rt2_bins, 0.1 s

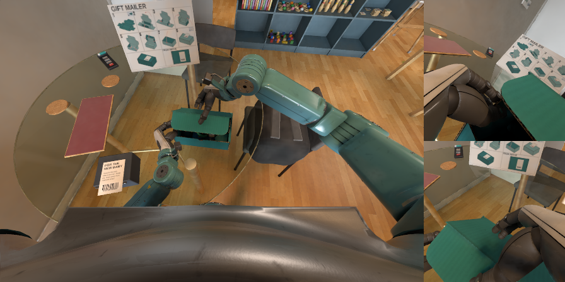R 470 43 170, -32 51 -80, 95 17 -27, 81, tips 15 -1 124, 21 95 126, 4 95 125. L 467 143 97, 87 -39 -31, -42 -91 0, 0, tips 18 -43 124, 23 -56 126, 4 -55 125. Base. Head 0 62. Camera 144 0 564, 47 0 -88, 0 -100 0

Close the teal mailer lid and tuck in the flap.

0 128 127 126 128 124 128 44 128 128 128 128 128 128 128 128 128 128 128 128 128 128 128 255 127 128 128 128 128 128 128 128 128 128 128 128 128 128
